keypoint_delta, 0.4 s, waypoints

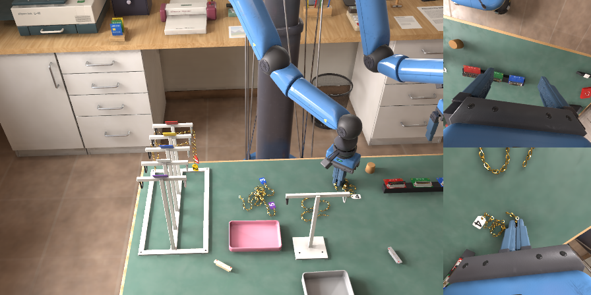R 347 1041 1017, 0 100 0, -79 0 62, 5. L 673 901 1069, 0 100 0, 100 0 6, 94. Base. Camera 1055, -2 66 75, 100 3 0

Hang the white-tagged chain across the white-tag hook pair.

R505354495486494462498498461 L500500500 B500500500
